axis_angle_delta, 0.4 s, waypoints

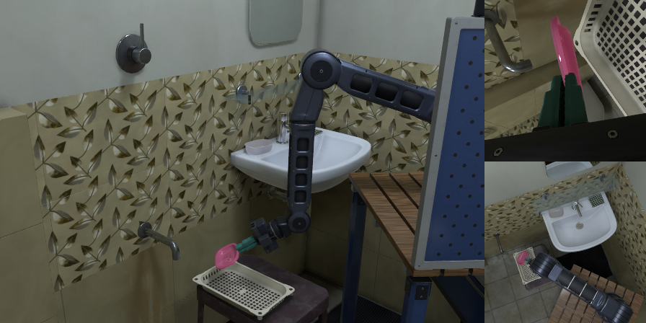R 182 671 617, -1 87 -50, 0 -50 -87, 3. Camera -1311 746 1501, 93 -5 -35, -5 -100 1

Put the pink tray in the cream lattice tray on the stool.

position: -0.1 0.0 -3.3; rotation: -0.16 -0.16 0.97 1.2; gripper: 0.5
